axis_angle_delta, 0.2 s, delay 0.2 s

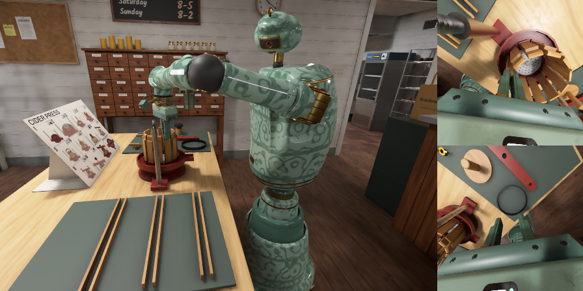R 420 -309 230, 0 1 -100, -59 -81 -1, 34. L 513 31 179, 0 0 -100, 53 -85 0, 6. Base. Camera 417 831 442, -13 -93 -36, -99 13 2

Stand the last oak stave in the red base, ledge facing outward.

right position: 0.0 0.0 0.0
left position: 0.1 0.0 -0.3; rotation: 0.71 -0.66 0.24 0.2; gripper: 0.0
base: 0.0 0.0 0.0
